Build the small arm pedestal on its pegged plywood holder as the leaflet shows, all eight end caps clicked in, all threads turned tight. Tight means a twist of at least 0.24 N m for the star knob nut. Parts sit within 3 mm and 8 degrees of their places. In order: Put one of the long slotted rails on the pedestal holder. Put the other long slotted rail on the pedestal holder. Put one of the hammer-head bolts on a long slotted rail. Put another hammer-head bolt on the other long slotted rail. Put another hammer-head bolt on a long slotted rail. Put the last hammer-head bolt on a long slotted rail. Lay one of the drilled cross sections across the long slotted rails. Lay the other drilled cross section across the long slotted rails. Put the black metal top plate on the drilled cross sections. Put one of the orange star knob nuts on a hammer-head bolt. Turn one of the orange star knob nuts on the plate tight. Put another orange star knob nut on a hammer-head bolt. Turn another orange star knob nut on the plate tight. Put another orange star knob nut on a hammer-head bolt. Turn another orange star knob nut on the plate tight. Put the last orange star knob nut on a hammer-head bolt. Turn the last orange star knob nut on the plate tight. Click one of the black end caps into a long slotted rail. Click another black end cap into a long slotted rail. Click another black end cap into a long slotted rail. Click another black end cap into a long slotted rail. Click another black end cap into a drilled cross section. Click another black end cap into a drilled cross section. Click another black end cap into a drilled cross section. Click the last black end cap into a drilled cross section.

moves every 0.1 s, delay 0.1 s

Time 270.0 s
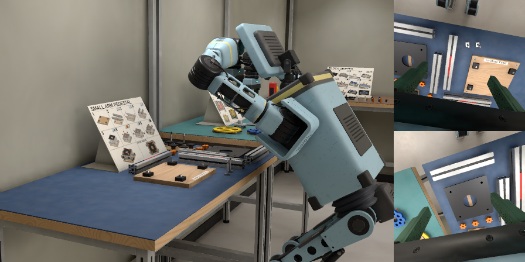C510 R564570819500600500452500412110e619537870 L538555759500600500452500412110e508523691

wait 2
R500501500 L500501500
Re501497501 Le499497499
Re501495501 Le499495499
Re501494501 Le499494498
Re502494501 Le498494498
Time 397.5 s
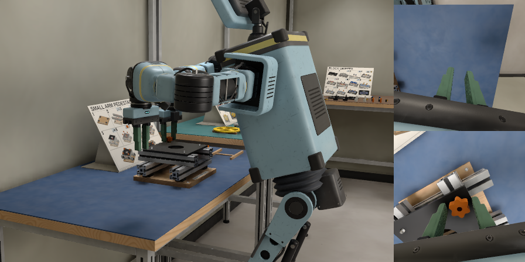C510 R473598752500600500547500588046e527523805 L459579624500600500438500421022e499528558

R500500500500442500500
R500501500500443499500
R500500500500443500500
R500500500500443500500e500499500
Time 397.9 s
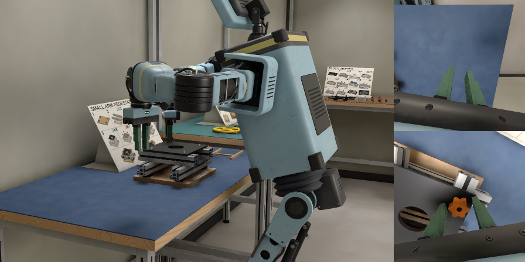C510 R473598752500600500462500593046e527524805 L459579624500600500438500421022e499528558

R500500500500443500500
R499500499500442500500
R500500500500443500500
R500500500500443500500e500499500
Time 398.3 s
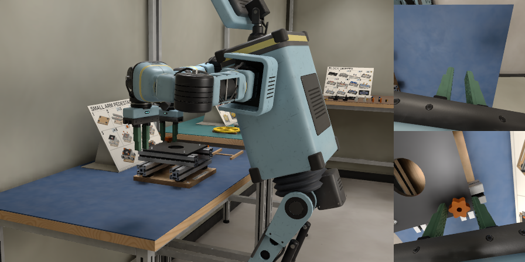C510 R473598752499600499405500531046e527524805 L459579624500600500438500421022e499528558

R500500500500443500500
R500500500500443499500
R500500500500443499500
R500500500500442500500e500499500
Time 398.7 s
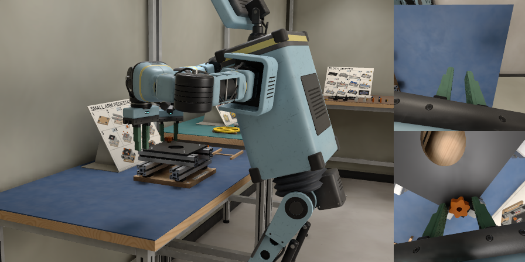C510 R473598752500600499415500447046e527525805 L459579624500600500438500421022e499528558

R500500500500443500500
R500500500500443500500
R500500500500443500500
R500500501500442500500e500499500
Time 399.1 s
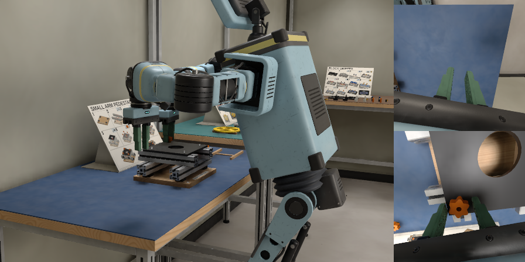C510 R473598752500600499487499401046e527525805 L459579624500600500438500421022e499528558

R500500500500447500460
R500500500500468500460
R500500500500489499460
R500500500500498500469
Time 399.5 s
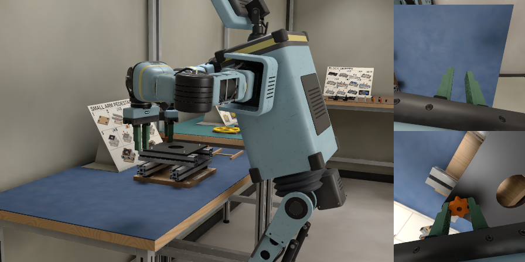C510 R473598752501600499537499407030e527525805 L459579624500600500438500421022e499528558

R500500500500504500500
R500500500500525500500
R500500500500546500500
R500500500500555500500e500497499
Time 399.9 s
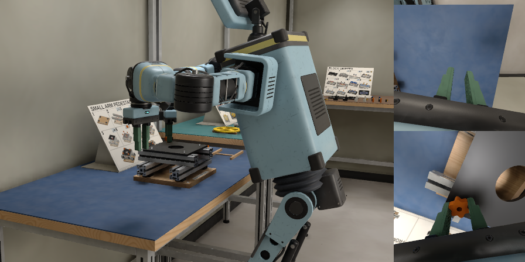C510 R473598752500600499502499400030e527525805 L459579624500600500438500421022e499528558

R500500500500557500500
R500500500500557500500
R500500500500558500500
R500500500500557500500
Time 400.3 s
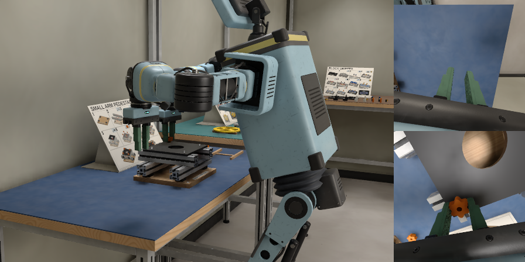C510 R473598752500600499424500434030e527525805 L459579624500600500438500421022e499527558

R500500500500557500500e500497500
R500500500500558500500
R500500500500557501500
R500500500500557501500
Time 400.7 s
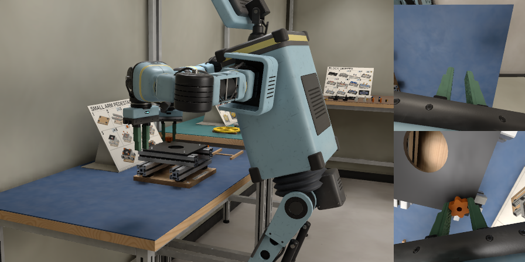C510 R473598752500600499401500515030e527524805 L459579624500600500438500421022e499527558

R499500500500557500500e499497499
R499500500500558500500
R499500500500558500500
R500500500500557501500
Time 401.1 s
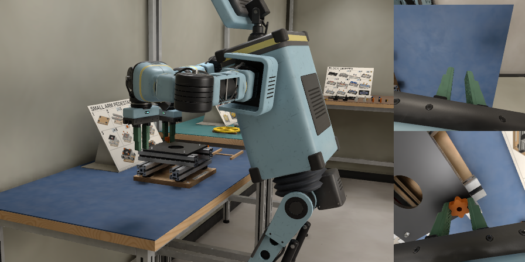C510 R473598752500600499458501591030e527523805 L459579624500600500438500421022e499528558

R500500500501557501500
R499500500501558500500e499496498
R499500500500558500500
R499500501500557500500
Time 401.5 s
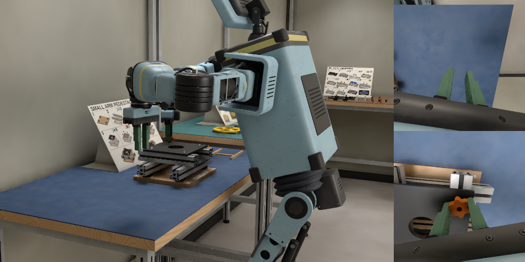C510 R473598752500600499533501595030e527523804 L459578624500600500438500421022e499527558

R500500501500557500500
R500500501501557500500
R500500501501558500500e499495499
R500499501500558500500
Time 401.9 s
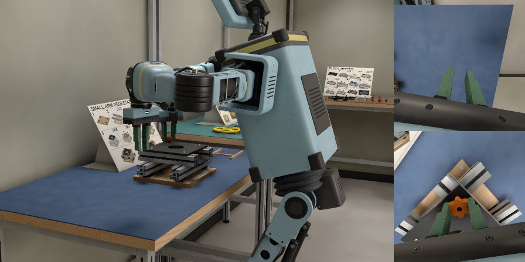C510 R473598752500600499593500537030e527522804 L459579624500600500438500421022e499528558

R500499501500554500500
R500499501501535500500
R500499500501514500500
R499499500500505500500
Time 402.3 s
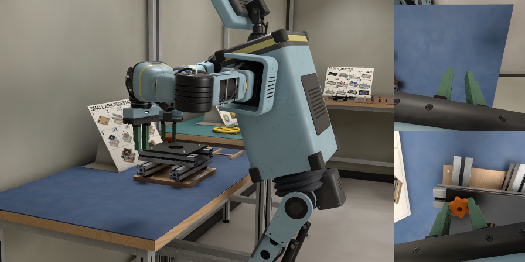C510 R473598752500600500599500488030e527522804 L459578624500600500438500421022e499528558

hold
R499499500500503500516
hold
hold
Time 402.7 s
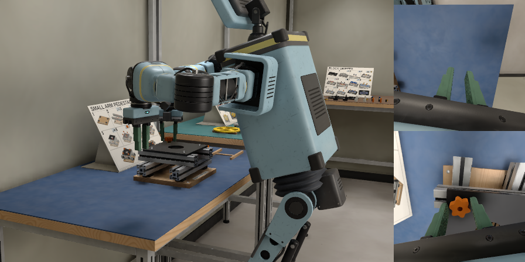C510 R473598752500600500599500487046e527522804 L459578624500600500438500421022e499528558

R501501500
R501499500
R500491500
R500482501500499500500
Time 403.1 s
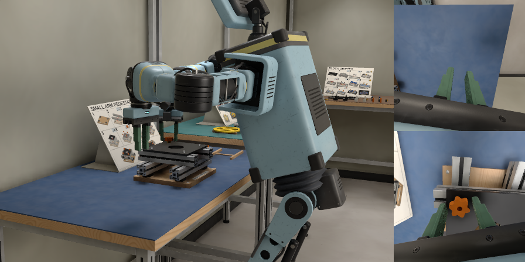C510 R473596752500600500599500486046e527521804 L459579624500600500438500421022e499528558

R503480507500492500500
R507484516500484500500
R513491531500476499500
R518499545500471499500e531498527
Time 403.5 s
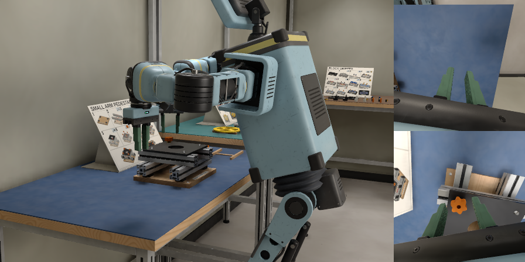C510 R476589760500600500600500508046e533518810 L459579624500600500438500421022e499528558

R520505553500472500500e537501529
R521508555500475500500e539505527
R521510554500477500500e538506523
R521512554500479500500
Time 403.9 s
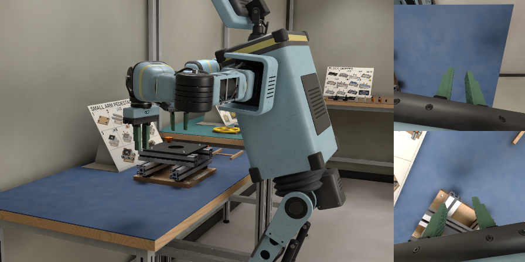C510 R485593783500600500589500546046e550519822 L459578624500600500438500421022e499527558

R521513553500480499500
R521513554500481500500
R521513554500482500500
R521514554501482500500
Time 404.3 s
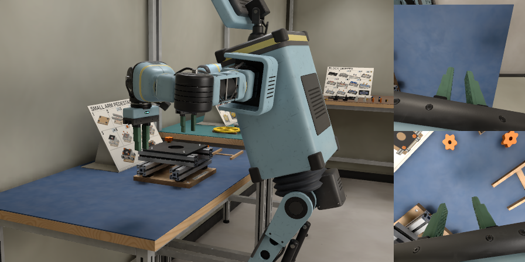C510 R495598807500600499572500570046e567524829 L459579624500600500438500421022e499528558

R520515553501482500500e526505506
R520515553500482500500e525504505
R520516553500482500500e521506504
R521517553500481500500e517507502
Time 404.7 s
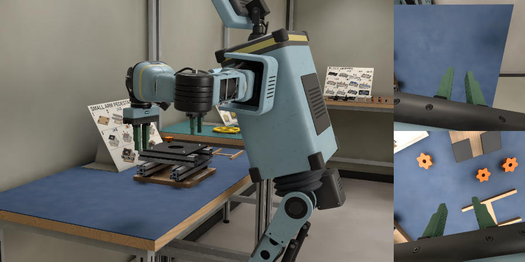C510 R504606831500600500550500587046e577526831 L459579624500600500438500421022e499528558

R520517552500481501500
R519519550500483500500
R517521542501487500500
R511514532501491501500
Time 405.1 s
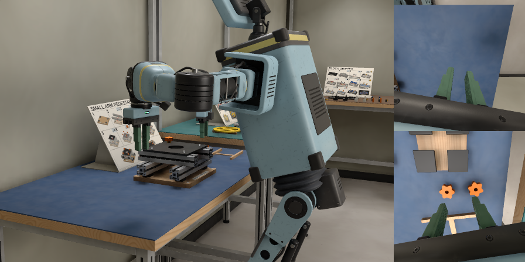C510 R513614854500600500526500597046e581530831 L459579624500600500438500421022e499527558

R507508518
hold
hold
hold
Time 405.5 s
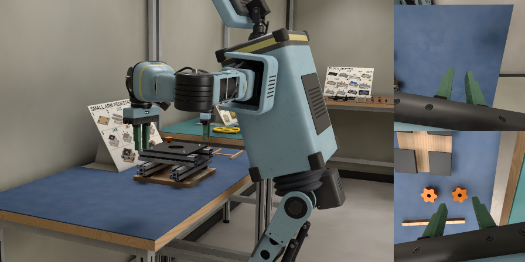C510 R514616857499600500524500597046e581531831 L459579624500600500438500421022e499527558

R498513501
R497525502
R498529501500499499500
R498525501
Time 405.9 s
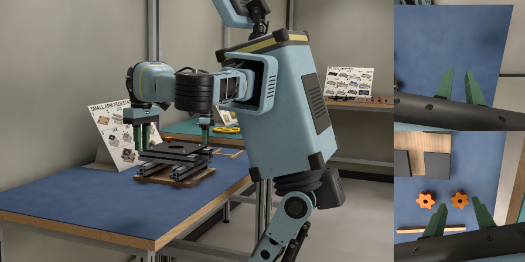C510 R513624857500600500523500597046e577535830 L459579624500600500438500421022e499527558

R500515500
R500505500
hold
R500500500500500500460
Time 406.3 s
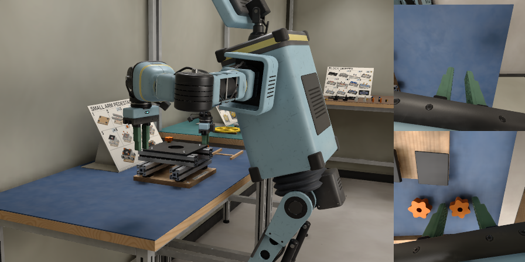C510 R513628857500600500523500597046e575537830 L459578624500600500438500421022e499527558

R500500500500500500460
R500500500500500500460
R500500500500500500469
hold
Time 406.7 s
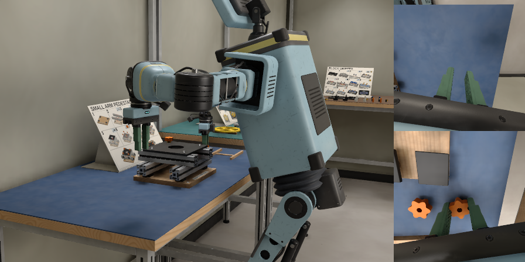C510 R513628857500600500523500597030e575537830 L459579624500600500438500421022e499527558

hold
R500490500
R500481499500499500500
R500479497500490500500
R500483493500479500500e507489502
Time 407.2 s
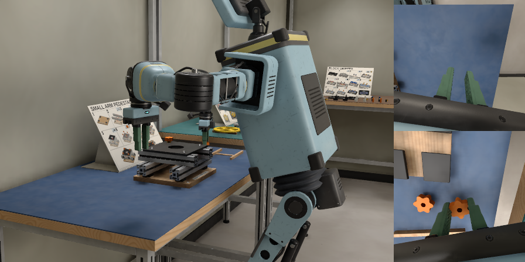C510 R513622857500600500517499599030e578534830 L459578624500600500438500421022e499527558

R500485487500469500500
R500486481500460500500
R500486477500456500500
R499487472499454499500
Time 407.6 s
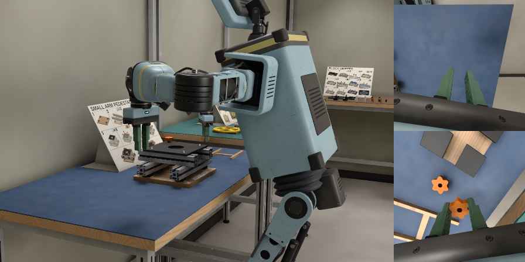C510 R513615848500600501453499588030e583531831 L459578624500600500438500421022e499527558

R498486468499453499500
R498486464500453500500e506492501
R498487460500454500500e504492500
R498486456499454499500e501494500
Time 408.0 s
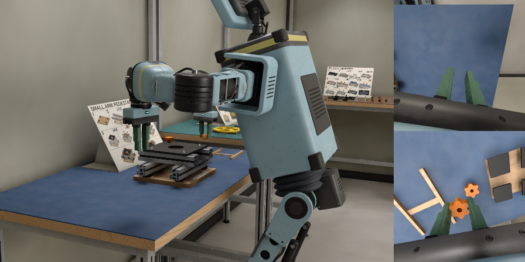C510 R512610833499600501410499543030e585528831 L459579624500600500438500421022e499528558

R497485453499453499500e497494500
R497487450500453499500e493496500
R495484448500454500500e488494499
R496486445499453500500e483493498
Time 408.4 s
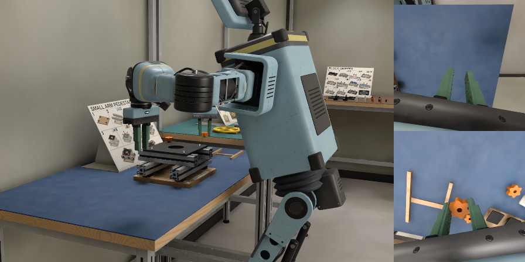C510 R510603811500600501404500473030e582526831 L459578624500600500438500421022e499527558

R495486444499454500500
R495486443500454499500
R495487443500453499500
R494487443500454500500e461490490
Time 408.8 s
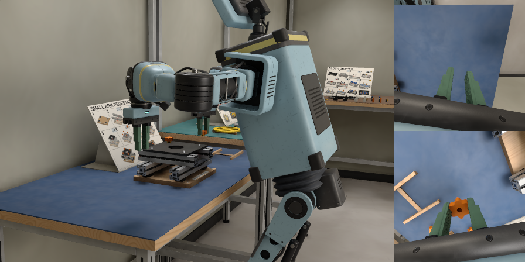C510 R508597786500600500445500416030e570523829 L459579624500600500438500421022e499527558

R494488443500454500500e458489487
R494489444500454499500e455491483
R494490445499454499500e456492480
R494493448499455499500e457494477
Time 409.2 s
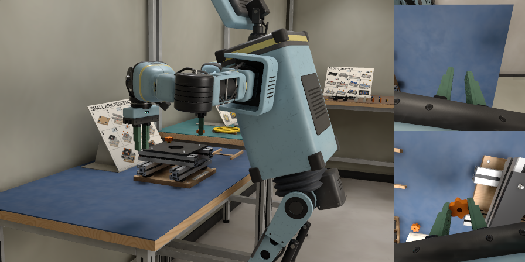C510 R506592761500600500513500401030e550519822 L459579624500600500438500421022e499528558

R495494448499456500500e458495473
R495497450500459500500e458497469
R496499456500469500500
R497502465500480500500
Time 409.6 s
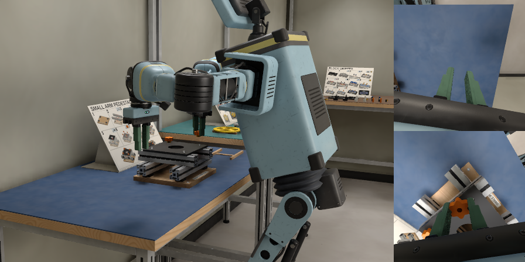C510 R504590740500600500567500425030e533517809 L459579624500600500438500421022e499528558

R498501481499490500500
R500501494499497500500
hold
R500500501
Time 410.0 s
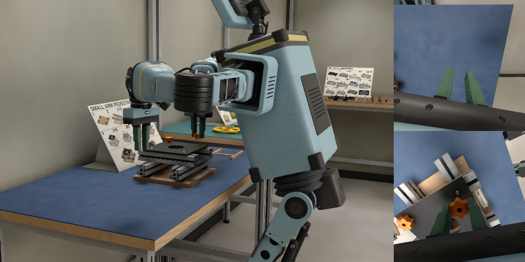C510 R504591735500600499573500432030e529518806 L459578624500600500438500421022e499528558

hold
hold
R503508505500499500500
R507515509499498500500
R505513507
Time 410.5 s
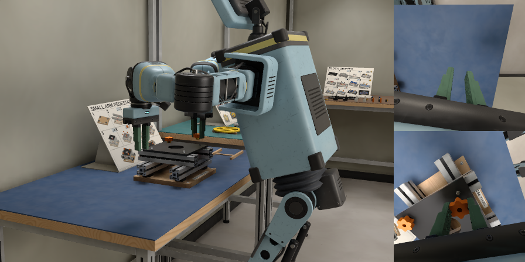C510 R504593736500600499574499433030e531520808 L459579624500600500438500421022e499528558

R501508503
R500506500
R500505499500504500500
R500503500500524501500
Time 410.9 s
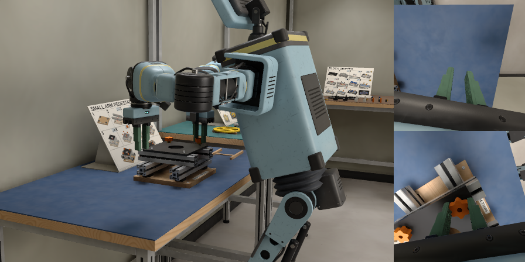C510 R505597737500600498574499433030e531522809 L459579624500600500438500421022e499528558

R500502500500546501500e500502500
R500502499500556500500
R499502499500558500500
R499502499500558500500
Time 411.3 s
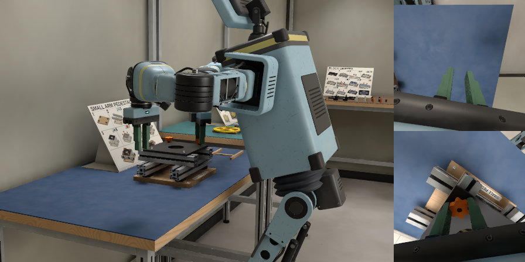C510 R505597737500600499516499401030e531523808 L459579624500600500438500421022e499527558

R499502499500558501500e499504500
R499502499500558501500
R499502500500558501500
R499502500500558501500e500505501
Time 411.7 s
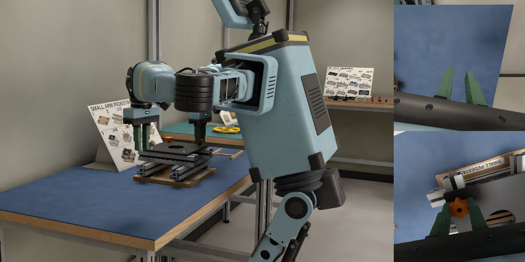C510 R505597737500600500435500424030e530526808 L459579624500600500438500421022e499528558

R498502500500558501500
R498501500500558500500
R498501500500558501500e501505500
R499501501500558501500
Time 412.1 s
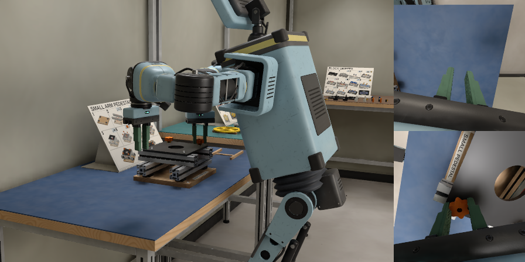C510 R505597737501600500400501501030e530528808 L459578624500600500438500421022e499528558

R499501501500558501500
R498501501500557501500e500504500
R498501501501557500500
R499501501501557500500
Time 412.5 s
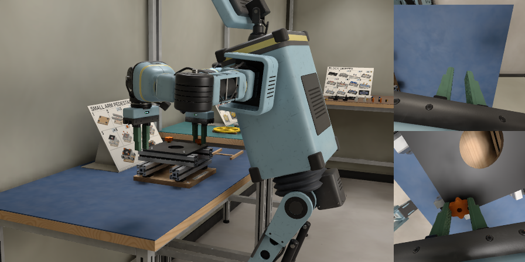C510 R505597737501600499437501578030e531530809 L459579624500600500438500421022e499528558

R499501501501558501500
R499501502500558501500e503504502
R500501502500557500500
R500501501501557500500
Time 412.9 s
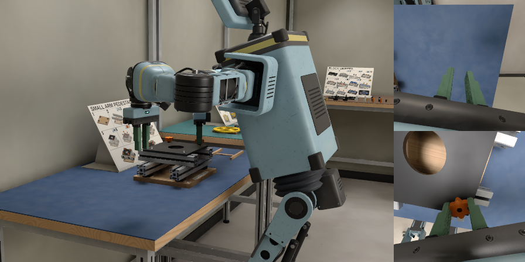C510 R505597737501600498519502598030e532532810 L459578624500600500438500421022e499527558

R500501501501557500500
R500501501501557500500e501504501
R500501501500553500500
R500498501500534500500
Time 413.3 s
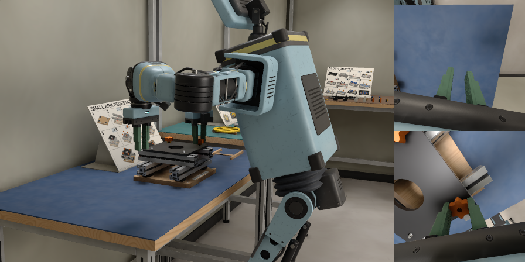C510 R505597737501600498587500549030e533535810 L459579624500600500438500421022e499528558

R500496500
R500496500
hold
hold
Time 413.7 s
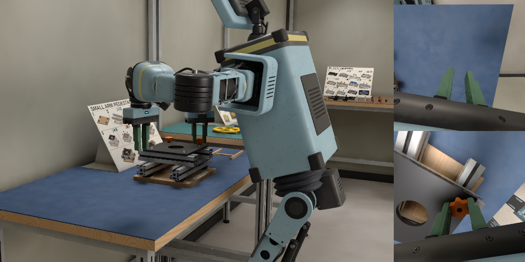C510 R505597737501600498595500531030e533535810 L458578624500600500438500421022e499528558

R500498500
R499499500501500500516
hold
R500501500500500500500
hold
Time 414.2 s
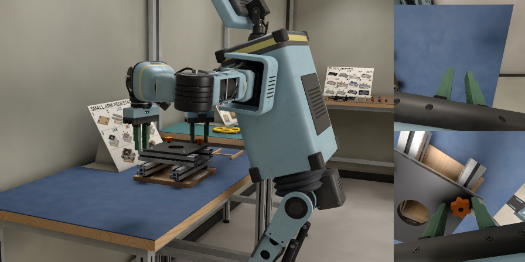C510 R504596737500600499595500531046e533535810 L459578624500600500438500421022e499528558

R501501500500496500500
R501500500500476500500
R501500499501455500500e497493498
R500500499501445500500
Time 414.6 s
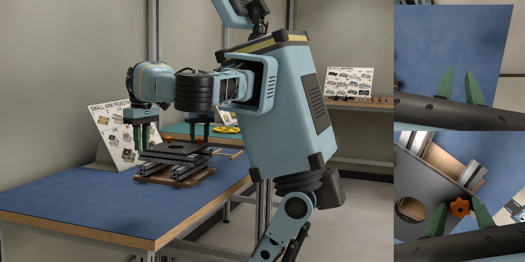C510 R505597737500600499584500554046e532534810 L459579624500600500438500421022e499528558

R500500499500443500500
R500500500500443500500e499493500
R500500500500443500500
R500500500500443500500
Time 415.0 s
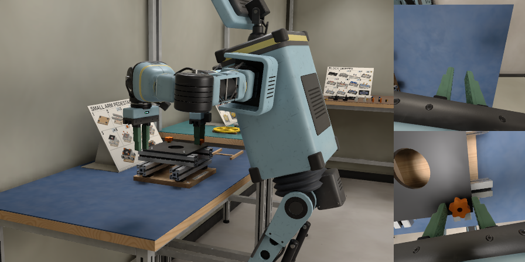C510 R505597737500600500514500599046e532531809 L459579624500600500438500421022e499528558

R500500500500443500500e500494500
R500499500500443500500
R500499500500443499500
R500501500500443499500e499494500
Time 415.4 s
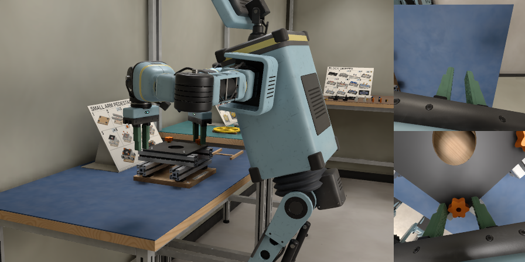C510 R505597737500600500433500574046e531529809 L459578624500600500438500421022e499527558

R500500500499443500500
R500500500499443500500
R500500500500443500500
R500500500500443500500e498493498
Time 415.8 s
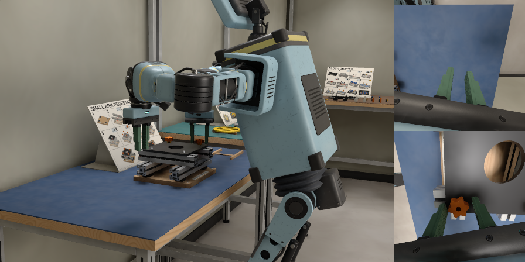C510 R505597737500600499400500496046e531527809 L459579624500600500438500421022e499528558

R500500500500443500500
R500500500500443500500
R500499500500443500500
R500500500500443500500e499494498
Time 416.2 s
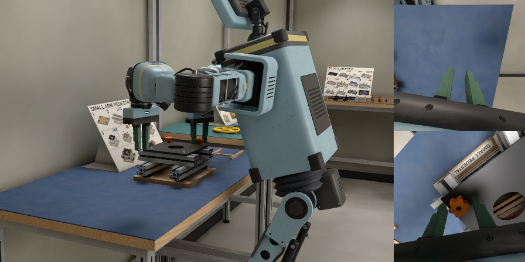C510 R505597737500600499439499421046e531525809 L459578624500600500438500421022e499528558

R500500500500443500500
R500500500500443500500
R500500500500443500500
R500500500500443500500e498494497
